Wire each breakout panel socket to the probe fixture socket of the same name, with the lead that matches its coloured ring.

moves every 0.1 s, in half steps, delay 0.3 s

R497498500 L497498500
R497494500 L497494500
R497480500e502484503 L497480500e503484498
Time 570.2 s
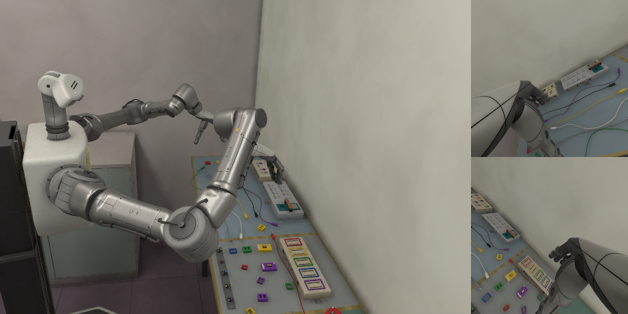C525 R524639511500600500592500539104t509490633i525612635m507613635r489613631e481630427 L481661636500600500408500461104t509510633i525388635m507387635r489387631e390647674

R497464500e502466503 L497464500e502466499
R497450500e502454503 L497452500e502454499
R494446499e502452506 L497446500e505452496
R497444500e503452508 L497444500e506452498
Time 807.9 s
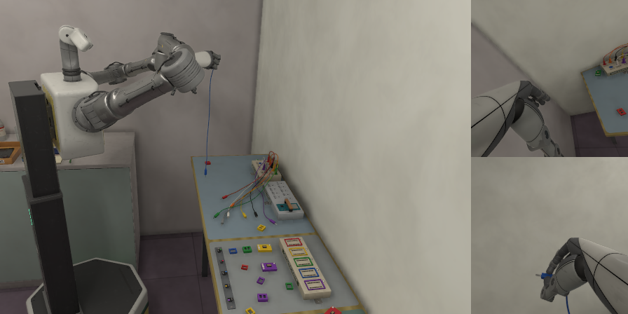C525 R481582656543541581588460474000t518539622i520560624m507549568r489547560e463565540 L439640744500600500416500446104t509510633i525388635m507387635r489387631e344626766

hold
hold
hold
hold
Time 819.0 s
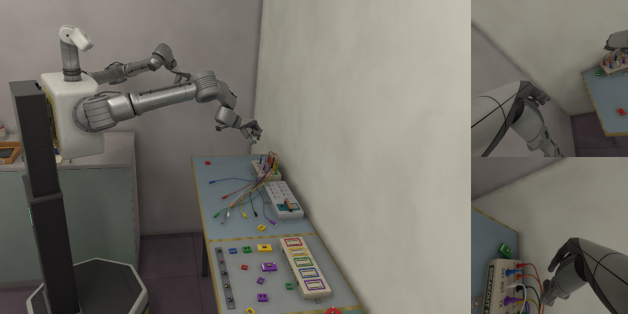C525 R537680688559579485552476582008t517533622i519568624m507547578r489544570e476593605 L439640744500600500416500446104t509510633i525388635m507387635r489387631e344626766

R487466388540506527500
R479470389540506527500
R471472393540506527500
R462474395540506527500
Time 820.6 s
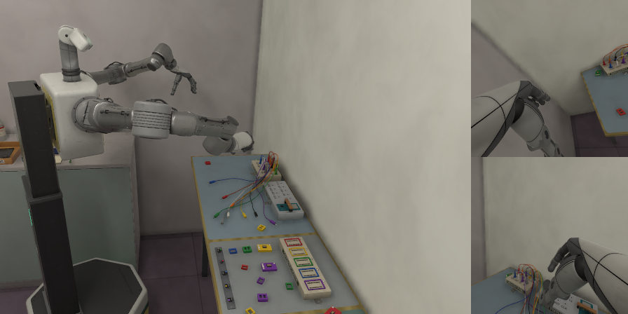C525 R514656608507573568585460535008t517533622i519568624m507546580r489544571e445591502 L439640744500600500416500446104t509510633i525388635m507387635r489387631e344626766

R480498475505502503500e483500488
R480494475505500503500
R478492469507500502500
R473490460508500504500
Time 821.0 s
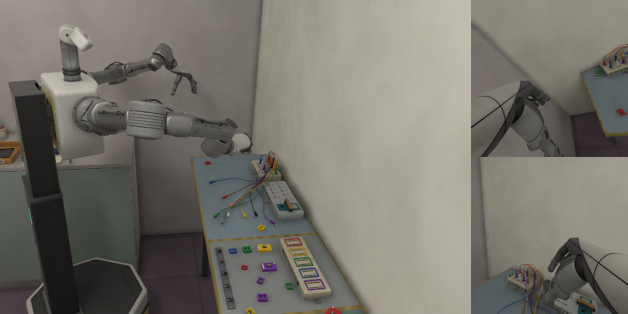C525 R512655604505571570586461533008t517533622i519568624m507546580r489544571e442591499 L440640744500600500416500446104t509510633i525388635m507387635r489387631e344626766

R478492466
R486496486503500500500
hold
R496500501501500502500
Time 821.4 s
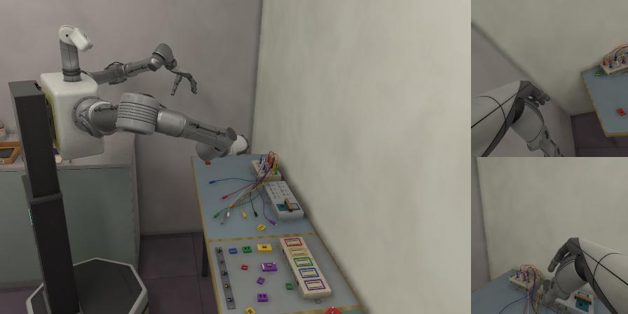C525 R508654597504568573587462531008t517533622i519568624m507546580r489544571e436585498 L440640744500600500416500446104t509510633i525388635m507387635r489387631e344626766

hold
hold
hold
hold
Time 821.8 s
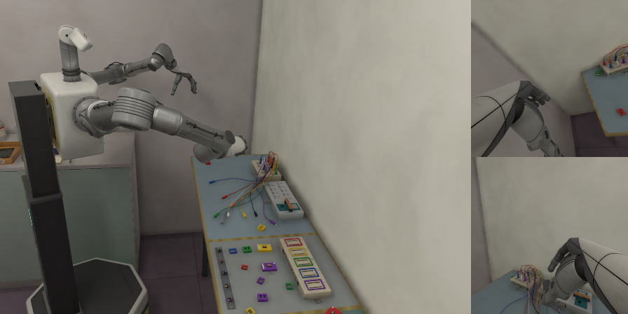C525 R506653595504567574587462530008t517533622i519568624m507546580r489544571e435583498 L440640744500600500416500446104t509510633i525388635m507387635r489387631e344626766

hold
R495500504
R494500505
hold
hold
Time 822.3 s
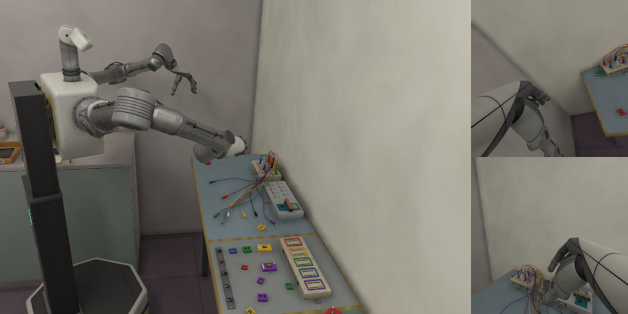C525 R506653595504567574587462530008t517533622i519568624m507546580r489544571e435583498 L439640744500600500416500446104t509510633i525388635m507387635r489387631e344626766

hold
B500500495
B500499486
R497498500 B501497475
